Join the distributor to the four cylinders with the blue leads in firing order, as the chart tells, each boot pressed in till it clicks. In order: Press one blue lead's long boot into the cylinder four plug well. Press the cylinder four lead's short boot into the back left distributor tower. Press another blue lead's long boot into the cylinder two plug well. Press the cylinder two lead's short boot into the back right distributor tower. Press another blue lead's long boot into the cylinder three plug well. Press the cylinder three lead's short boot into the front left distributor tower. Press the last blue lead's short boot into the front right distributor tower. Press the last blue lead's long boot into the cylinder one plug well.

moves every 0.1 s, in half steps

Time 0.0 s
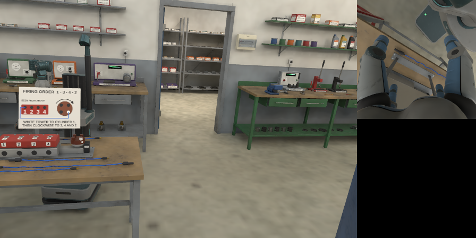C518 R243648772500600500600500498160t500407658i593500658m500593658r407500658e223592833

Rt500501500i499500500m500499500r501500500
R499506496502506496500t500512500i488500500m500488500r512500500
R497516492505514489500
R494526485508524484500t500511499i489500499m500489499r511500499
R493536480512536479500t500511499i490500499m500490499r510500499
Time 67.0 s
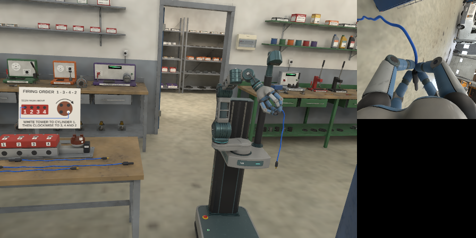C518 R642598607559562448484445418012t500483654i508500652m500515653r476500657e580592692

B511499491
B511500493
B511500493
B510500492
B510499492
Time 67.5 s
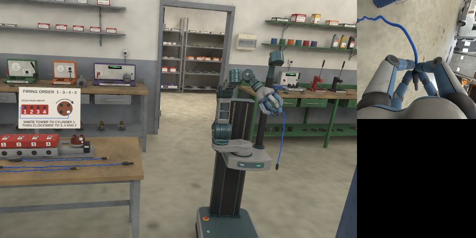C518 R639598600557562446481445418012t500483654i508500652m500514653r476500657e580592687

B510499492
B510500493
B510500494
B509500494
B509500493
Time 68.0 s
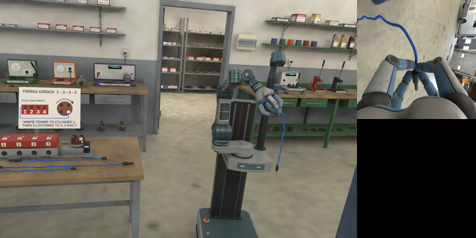C518 R636598595556562444479445419012t500483654i508500652m500514653r476500657e580592683

B509500493
B508500493
B508500494
B508500494
B507500495
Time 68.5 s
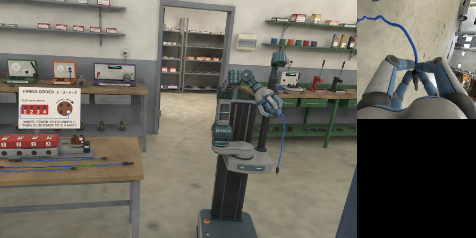C518 R634598590554562443477445419012t500483654i508500652m500514653r476500657e579592679

Rm500470479 B507500495
B507500494
B507500495
B506500496
B506500496
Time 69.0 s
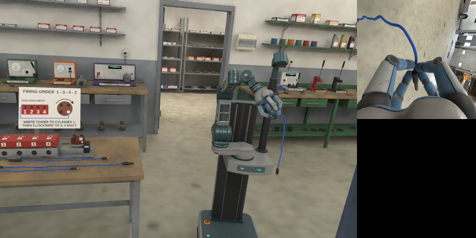C518 R632598586553562442476446420012t500483654i508500652m500514653r476500657e579592676

B505500495
B505500495
B505500496
B505500497
B504500497
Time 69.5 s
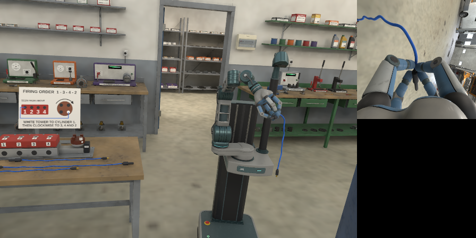C518 R630598583553562442475446420012t500483654i508500652m500514653r476500657e579592674

B504500497
B504500497
B503500497
B503500497
hold
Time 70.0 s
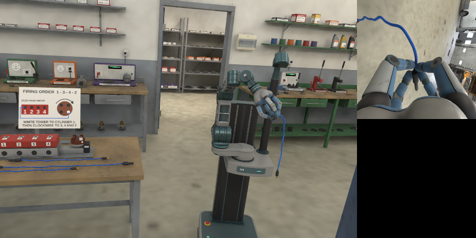C518 R629598581552562441474445420012t500483654i508500652m500514653r476500657e578592672

B502500498
B502500499
B502500499
hold
B501500499
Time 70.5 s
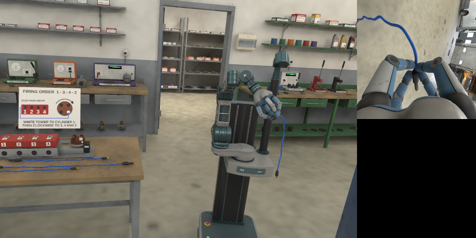C518 R629598580552562441474446420012t500483654i508500652m500514653r476500657e578592672

hold
hold
B501500500
B502500499
B503500498
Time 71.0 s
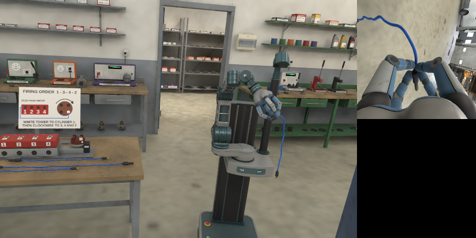C518 R629598580552562441474446420012t500483654i508500652m500514653r476500657e578592671

B504500497
B505499496
B506499495
B507499494
B508499494
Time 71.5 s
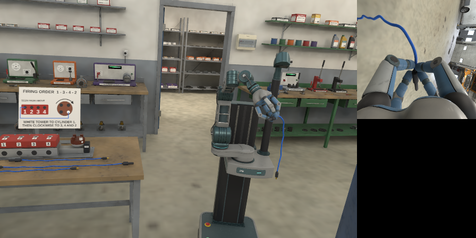C518 R626598576550562439472445421012t500483654i508500652m500514653r476500657e578592669

B509499493
B509499493
B510499493
B510499493
B510499493
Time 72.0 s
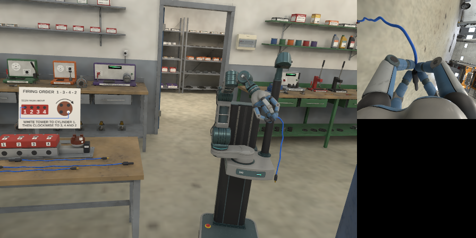C518 R622598571549562438470446422012t500483654i508500652m500514653r476500657e577592665

B510499493
B511499493
B510500493
B509500494
B509500493
